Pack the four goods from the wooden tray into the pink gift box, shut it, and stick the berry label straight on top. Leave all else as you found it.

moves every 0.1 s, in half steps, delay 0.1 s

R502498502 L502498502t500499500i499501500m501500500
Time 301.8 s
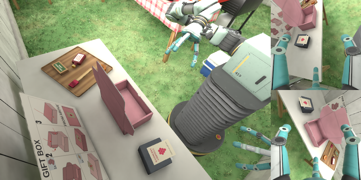C554 R562605380454565439411470535142t500418647i571541647m429541647e571601474 L614629287433559545555499583142t500582647i571459647m429459647e701645254

R494498506498506498500 L502492502506490498500t500491500i492505500m508505500
R482498512496516494500 L504482502514476496500t500488500i490506500m510506500
R468498520494528488500 L506468502524456494500t500489500i490506500m510506500
R458498528492536484500 L506460502532442490500t500492500i491505500m509505500
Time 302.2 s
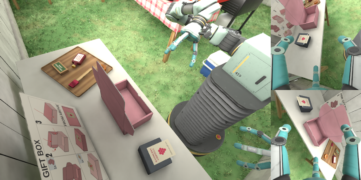C554 R559605381453565441413473541142t500418647i571541647m429541647e571601474 L614628287430558541547494588128t500572647i563464647m437464647e701645254

R452500534490542482500 L504458498538432488500t500494500i490505500m510506500e482494500
R450502538490544482500 L500458490540428488500t500495500i490505500m510506500e474488498
R452502538490546480500 L496464482542428488500t500495500i490505500m510505500
R456502538490546480500 L494468474542428488500t500493500i490506500m510506500
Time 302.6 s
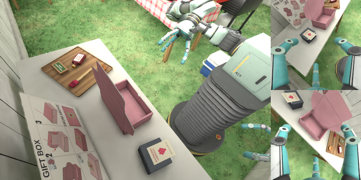C554 R550606387446568451424486563142t500418647i571541647m429541647e572601476 L614620285420556523506470595106t500564647i552470647m448470647e699644254

R460504538490546482500 L494472466540428488500t500492500i490506500m510506500
R462506538490544482500 L496476462540426488500t500492500i496503500m504502500
R464506538490544482500 L498480462540426488500t500492500i496503500m504502500
R468506538490544482500 L498484462540428488500t500492500i497502500m503501500e492434488
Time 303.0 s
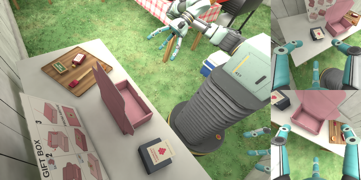C554 R541607395442573463447501585142t500418647i571541647m429541647e573600477 L612616277420560497457446572086t500554647i543475647m458475647e694634252

R472506538490546482500 L498488462540428488500t500492500e502426486
R474506538490546480500 L498490462540428488500t500495499i489506498m511506498e504418488
R478508538490544480500 L500494466540428490500t500497500i499500500m501501500e498418494
R480508538490544482500e500498500 L500494470540428490500t500493499i492504499m508505499e494418498
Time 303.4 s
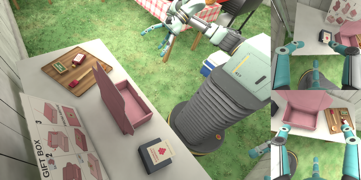C554 R537609402443578474471511595142t500418647i571541647m429541647e573600477 L612614270429568481431438536071t500547647i536479646m464479646e695623250

R482510536490544482500e502494500 L502496474540428488500t500499500i505497500m495498500e488420500
R484508534490546482500e502486500 L502496480542428488500i504498500m496498500e486420506
R488508532490546480500e504482500 L502496488542428488500e476422510
R490508532490544480500e504480502 L504496496540428488500e472426516
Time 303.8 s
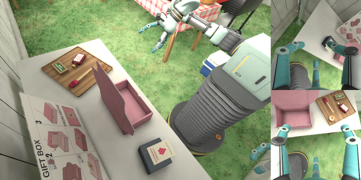C554 R533611408446583484501519598142t500418647i571541647m429541647e574598478 L612615265446579472421441484073t500545646i538478646m462478646e693608250

R494508528490540482500e504484502 L504496502536434488500e474434516
R496506524492534486500e504484500 L502496504530444490500e480446514
R498502516494524490500e502488498 L502496504520462494500
L502498502510480498500
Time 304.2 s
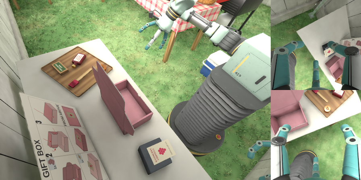C554 R531613414453588492527523593142t500418647i571541647m429541647e575595478 L613615265464589472432454442075t500546646i540477646m460477646e690596253

hold
hold
hold
hold
hold
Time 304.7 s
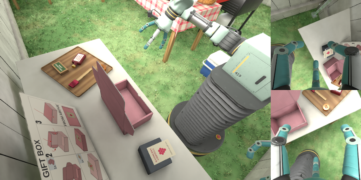C554 R531613414454588492530524592142t500418647i571541647m429541647e575594479 L613615265466590473435456438075t500546646i540477646m460477646e689594253

L504496502
R504496502
R506494502
L504496500
hold
R502498500
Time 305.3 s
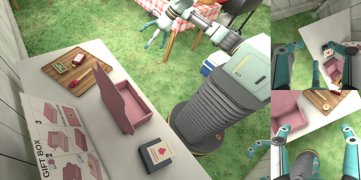C554 R532613414454588492530524592142t500418647i571541647m429541647e575594479 L613614265465590472435456438075t500546646i540477646m460477646e689594253

hold
hold
B501495502
B503488506
B505479511
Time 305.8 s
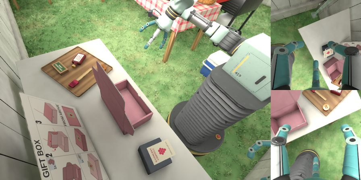C554 R531613414454588492530524593142t500418647i571541647m429541647e575594479 L613615265465590473436456437075t500546646i540477646m460477646e689594254

R496502506500500500500 B507471514
B509463518
R498500506 B511456522
B512450525
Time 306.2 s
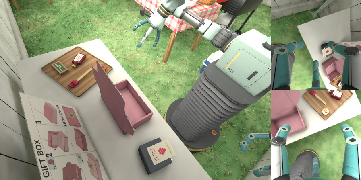C554 R521613416454588490525523594142t500418647i571541647m429541647e563594483 L609614272467590471438456435075t500546646i540477646m460477646e686594262

B514444528
B515439530
B516435532
B517432534
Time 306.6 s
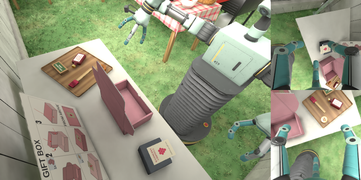C554 R502613419455588487518523596142t500418647i571541647m429541647e540594488 L602614283469590468444456430075t500546646i540477646m460477646e679594278

B518430535
B519429536
B519428536
B518429535
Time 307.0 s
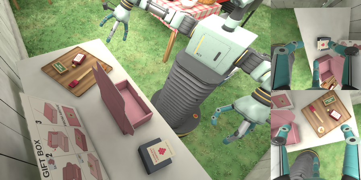C554 R478613421457588482508524597142t500418647i571541647m429541647e509594493 L591614295473590465451456424075t500546646i540477646m460477646e669594298

B517431534
B517434533
B516437532
B515442529
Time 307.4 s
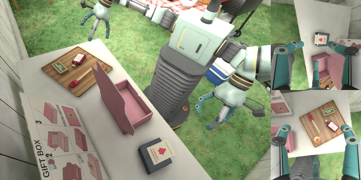C554 R454613421459588478498524597142t500418647i571541647m429541647e478594496 L580614307476590463459456420075t500546646i540477646m460477646e657594317

B513447526
B512453523
B510460520
B508468516
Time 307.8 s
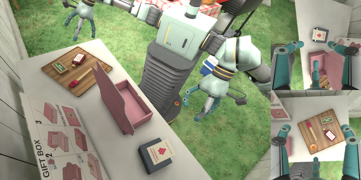C554 R437613418461588475491524597142t500418647i571541647m429541647e454594495 L570614314479590461465456417075t500546646i540477646m460477646e646594331

B505476512
B503484508
hold
hold
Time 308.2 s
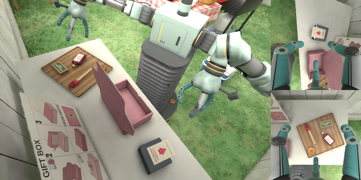C554 R430613417461588474488524596142t500418647i571541647m429541647e442594494 L566614317481590460468456416075t500546646i540477646m460477646e641594338

hold
hold
hold
hold
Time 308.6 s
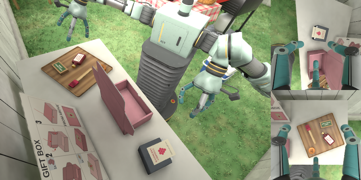C554 R430613417461588474488523596142t500418647i571541647m429541647e442594494 L567614317480590461468456416075t500546646i540477646m460477646e641594338

hold
hold
hold
R502500500 L502500500
R502510502e500512496 L502510502e496514498
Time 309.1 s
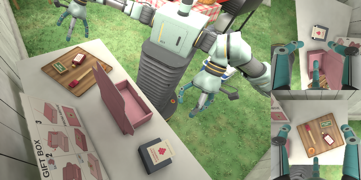C554 R430613417461588474488524596142t500418647i571541647m429541647e442594494 L567614317480590460468456416075t500546646i540477646m460477646e641594338

R502524502e500528496 L502526502e496530498
R502542502e500544496 L502544502e498546498
R502554500e498554496 L502554500e498556498
R502556500e498556498 L502556500e498556498
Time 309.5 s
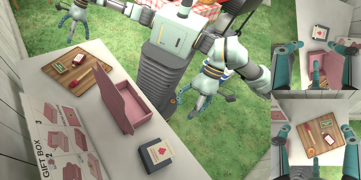C554 R430618417461588474488524596142t500418647i571541647m429541647e442598494 L567619317480590461468456416075t500546646i540477646m460477646e641598338

R502550502e498552496 L502550502e498552498
R502540502e500544496 L502540502e498544500
R502538502e500544496 L502540502e496544500
R502542502e500548496 L502544502e496548500
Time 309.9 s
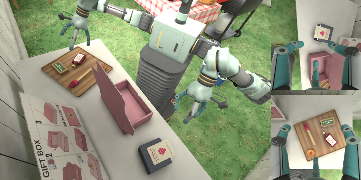C554 R430628417461588474488523596142t500418647i571541647m429541647e442608494 L567629317480590460468456416075t500546646i540477646m460477646e641608338

R502548502e500552496 L502548502e496552498
R502544500e500548494 L502544502e496550500
R502532500e502540492 L502532500e494540500
hold
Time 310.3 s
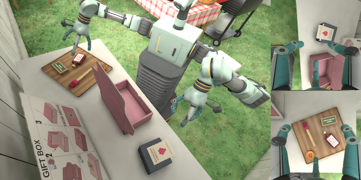C554 R430637417461588474488523596142t500418647i571541647m429541647e442617494 L567638317480590461468456416075t500546646i540477646m460477646e641617338

hold
hold
hold
L502500502
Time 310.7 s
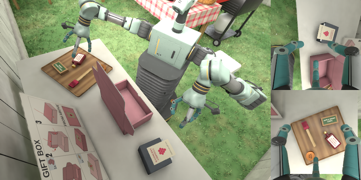C554 R430638417461588474488524596142t500418647i571541647m429541647e442619494 L567640317480590460468456416075t500546646i540477646m460477646e641619338

hold
R496502502t500505500i496498500m504498500
R470514504506496500500
R438532504510490498500t500509500i492496500m508496500
R402552502516486498500t500510500i491494500m510494500
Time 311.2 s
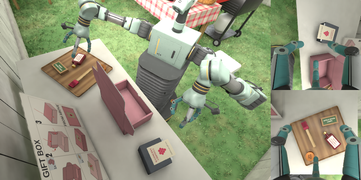C554 R428639417461589474487523597140t500422647i568539647m432539647e442620494 L567640317480590460468456416075t500546646i540477646m460477646e641619338

R382570502520482496500t500510500i491494500m509494500
R374580502524480490500t500507500i491495500m509494500
R378582502524478484500t500505500i491495500m509495500
R396574502520482482500t500505500i497498500m503498500
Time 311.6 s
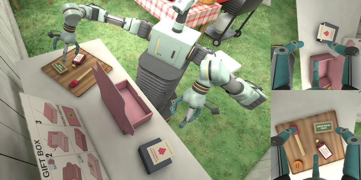C554 R408652418467593482478511597116t500433647i557533647m443533647e441624492 L567640317480590460468456416075t500546646i540477646m460477646e641619338

R420560502514486486500t500506500i497498500m503498500
R456534502508492494500t500501500m501500500
Rt500503501i488494500m512494500
R500498500t500501500i498499500m502499500
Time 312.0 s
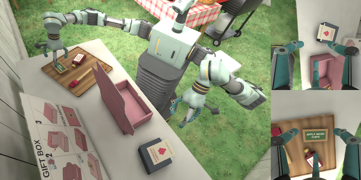C554 R392664418479597489469504595105t500439647i553530647m448530647e441626483 L567640317480590460468456416075t500546646i540477646m460477646e641619338

Rt500504499
R502496500500500500500t500511499i491495499m509495499
Rt500502499i502501499m498501499
Rt500499500
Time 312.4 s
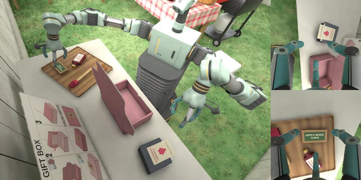C554 R392664418478597489469503595095t500443647i548528647m452528647e441626482 L567640317480590460468456416075t500546646i540477646m460477646e641619338

R502500500500500498500
R498516498504500494500i503502500
R492536496506500486500
R488556492510500480500
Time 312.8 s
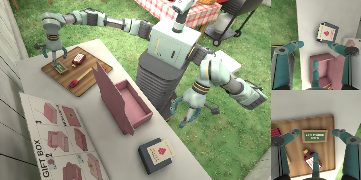C554 R392665418480597490469503595098t500443647i549529646m451528646e441626481 L567640317480590460468456416075t500546646i540477646m460477646e641619338

R488564492510500478500
R494560494508500486500
R498550498
R502536502
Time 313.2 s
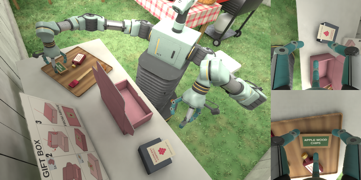C554 R390676416492600496469501595099t500442647i550529646m450529646e441629471 L567640317480590461468456416075t500546646i540477646m460477646e641619338

R502526504
R502514502
hold
hold
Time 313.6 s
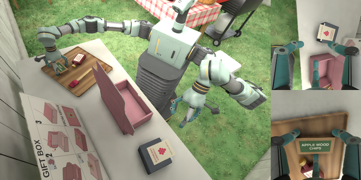C554 R390682417492600496469501595099t500442647i550529646m450529646e441632472 L567640317480590460468456416075t500546646i540477646m460477646e641619338

Rt500506500i495497500m505497500
Rt500513500i489494500m511493500
Ri489494500
Ri490494500m511494500
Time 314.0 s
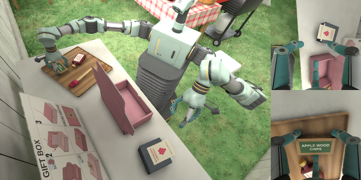C554 R390683416492600496469501595090t500448647i546527646m454526646e441632472 L567640317480590460468456416075t500546646i540477646m460477646e641619338

Rt500499500i490494500m500500501
Rt500501500i499499500m502499500
Rt500508499i493497499m510494499
Rt500514497i485493496m519490496
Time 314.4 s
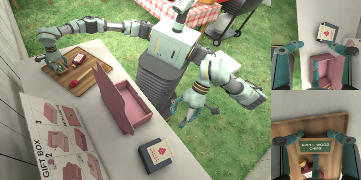C554 R390682416492600496469501595077t500452647i538521647m457524647e441632472 L567640317480590460468456416075t500546646i540477646m460477646e641619338

Rt500516497i480490495m522488495
Ri482492495m522487494
Rt500514498i482496496m527484493
Ri485501497m524484493
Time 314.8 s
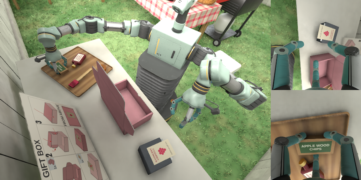C554 R390683416492600496469501595064t500462645i532513645m459524647e441632472 L567640317480590460468456416075t500546646i540477646m460477646e641619338

Rt500510498i486503498m524484494
Ri485504497
R502492502
R504472502i484504497
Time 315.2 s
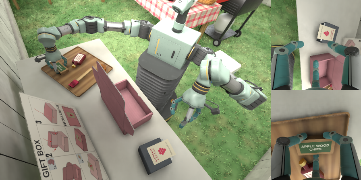C554 R390683416492600496469501595062t500464646i531513645m459524647e441632472 L567640317480590460468456416075t500546646i540477646m460477646e641619338

R510448500498498502500
R528426498494494512500i484504497m525483493
R546416500490490522500
R560412500486488530500i485505497m526484493
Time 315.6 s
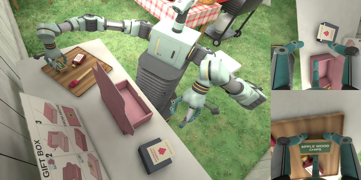C554 R391675416490599495468502595062t500464646i530515645m457523647e441629474 L567640317480590461468456416075t500546646i540477646m460477646e641619338

R586414496486482528500t500510497i488495496m528486493
R616422492488474524500
R640436488492468518500
R650448489496466512500
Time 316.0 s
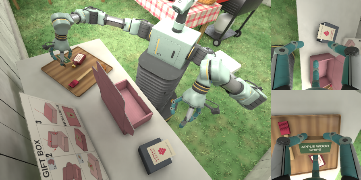C554 R405660415473595485457503590062t500465646i530513645m458524647e441625489 L567640317480590460468456416075t500546646i540477646m460477646e641619338

R654456489498466510500i485498496m525484494e502490504
R656460489498464508500
R656464485498464508500
R654464479498464508500i485500496m524483493
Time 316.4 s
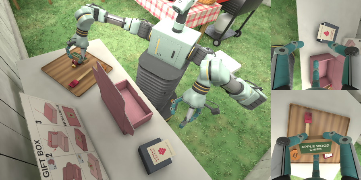C554 R432652412469592476439500579062t500465646i530512645m458525647e441623492 L567640317480590461468456416075t500546646i540477646m460477646e641619338

R652470465498464508500
R648476451498462508500
R640486428502460504500
R628492412506458500500
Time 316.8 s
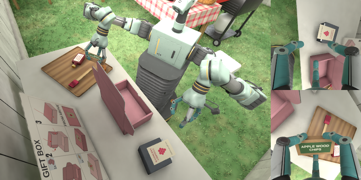C554 R460646406470590467422497563061t500464646i530513645m458524647e442617482 L567640317480590460468456416075t500546646i540477646m460477646e641619338

R614504396510460496500
R604510386512460496500i485501496m525483493
R594516376510462498500e550504360
R586518372510462498500e558510366
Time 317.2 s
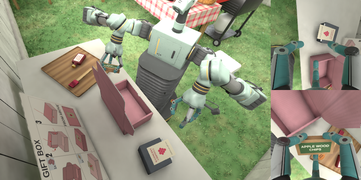C554 R482647388479592466409495541061t500464646i529513645m457524647e448612457 L567640317480590461468456416075t500546646i540477646m460477646e641619338

R582522372510464498500e564514374
R580522372510464498500e574512380
R582520372508464498500
R578520374508464498500
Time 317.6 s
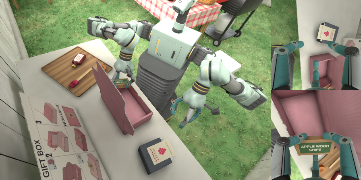C554 R498651364488594469402494518061t500464646i529513645m457523647e460613433 L567640317480590461468456416075t500546646i540477646m460477646e641619338

R568518390506468498500
R554514412506474498500
R532506448
hold
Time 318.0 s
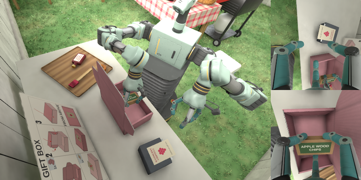C554 R512655343495596473400494497061t500464646i529513645m457523647e476614416 L567640316480590461468456416075t500546646i540477646m460477646e641619338

R500496500498498500500
Ri486502496m525482493
hold
R498500502
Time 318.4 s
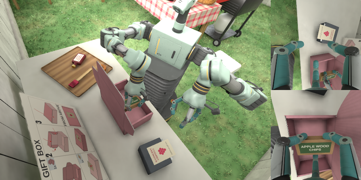C554 R513655340496596473400495494061t500464646i529513645m457523647e479614414 L567640317480590460468456416075t500546646i540477646m460477646e641619338

R496516500506500498500i488496496m528487493
R494538498514498496500
R492562494524498494500
R492578492526496492500
